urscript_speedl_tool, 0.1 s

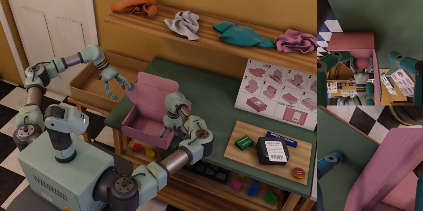R 80 1221 1059, -4 100 1, -93 -4 37, 112, tips 0 -64 146, 56 32 147, -55 32 147. L -166 1077 1228, 56 79 -26, 1 30 95, 81, tips 0 48 146, 42 -24 146, -42 -24 147. Base. Camera 1237, 1 69 72, 100 -2 0

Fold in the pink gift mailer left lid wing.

speedl(in_tool([0.000, 0.000, 0.000, 0.00, 0.00, 0.00]), a=5) # right
rq_move(81) # right
set_thumb([0.000, 0.000, 0.000]) # right
set_index([0.000, 0.000, 0.000]) # right
set_middle([0.000, 0.000, 0.000]) # right
speedl(in_tool([0.000, 0.000, 0.000, 0.00, 0.00, 0.00]), a=5) # left
rq_move(109) # left
set_thumb([0.000, 0.000, 0.000]) # left
set_index([0.000, 0.000, 0.000]) # left
set_middle([0.000, 0.000, 0.000]) # left
set_base([0.000, 0.000, 0.00])
